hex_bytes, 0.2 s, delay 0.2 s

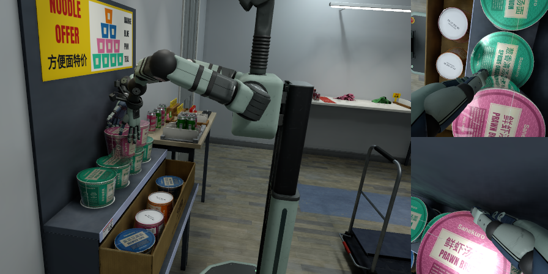R -337 344 1258, 48 51 -71, -69 72 5, 36, tips 57 74 73, 28 118 84, 4 127 88, -19 120 84. L -319 333 1194, -65 49 59, -47 -86 20, 35, tips 58 -74 73, 28 -116 87, 5 -127 88, -19 -119 84. Base. Camera 773, 2 29 96, 100 -7 0

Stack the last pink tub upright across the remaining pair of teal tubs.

88B6E67867A88748908BF8008008008008008008008008008008008007E290E73E81E75885A901800800800800800800800800800800800800800800800
